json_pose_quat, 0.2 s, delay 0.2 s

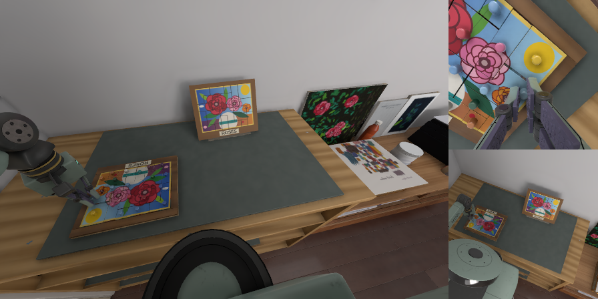R 509 329 50, 0 0 -100, -63 78 0, 9. Base. Camera 234 -16 466, 67 -14 -73, -20 -98 0
{"arm": {"position": [0.509, 0.329, 0.050], "rotation": [0.001, 0.332, -0.943, 0.000], "gripper": 0.009}, "base": [0.000, 0.000, 0.000]}

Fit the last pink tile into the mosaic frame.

{"arm": {"position": [0.509, 0.329, 0.044], "rotation": [0.000, 0.332, -0.943, 0.000], "gripper": 0.024}}
